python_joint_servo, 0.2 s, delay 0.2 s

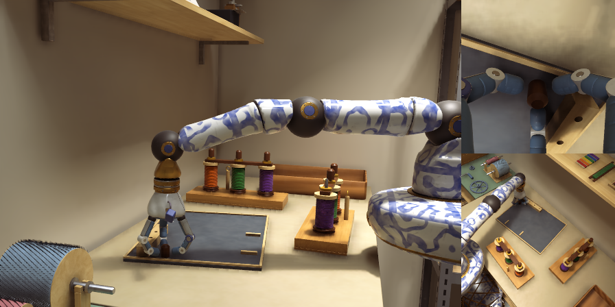R joints -14 83 22 28 -23 70 26, 682 223 798, 2 1 -100, 100 -1 2, 33, tips 0 -25 133, 21 12 133, -21 12 133. Torso joints 552. Base. Camera 257 1192 1189, 27 -95 -14, -96 -27 2
arm.servo_j([-0.253, 1.444, 0.389, 0.492, -0.409, 1.223, 0.455])
arm.gripper.move(0.033)
arm.move_thumb(0.000, -0.025, 0.133)
arm.move_index(0.021, 0.012, 0.133)
arm.move_middle(-0.021, 0.012, 0.133)
torso.move(0.552)
base.move(0.000, 0.000, 0.000)

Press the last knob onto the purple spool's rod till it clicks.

arm.servo_j([-0.252, 1.442, 0.389, 0.493, -0.409, 1.222, 0.456])
arm.gripper.move(0.021)
arm.move_thumb(0.000, -0.019, 0.133)
arm.move_index(0.015, 0.009, 0.133)
arm.move_middle(-0.016, 0.010, 0.133)
